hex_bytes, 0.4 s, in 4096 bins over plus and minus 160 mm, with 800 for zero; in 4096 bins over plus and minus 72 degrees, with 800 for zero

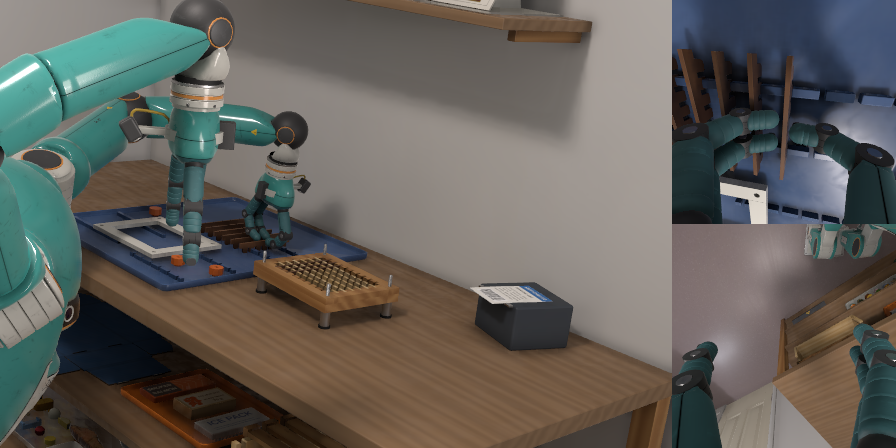R -133 368 1245, 0 100 0, -20 0 98, 126, tips 0 -75 146, 12 74 147, -12 74 147. L -70 621 2081, -11 99 12, 66 16 -73, 9, tips 0 13 129, 12 -12 131, -12 -13 130. Base. Camera 637, 3 26 96, 99 -11 0

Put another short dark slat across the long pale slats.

800800800800800800000800800800800800800800800800800800800800800800FFF8007AA8018008588088008587F8800800800
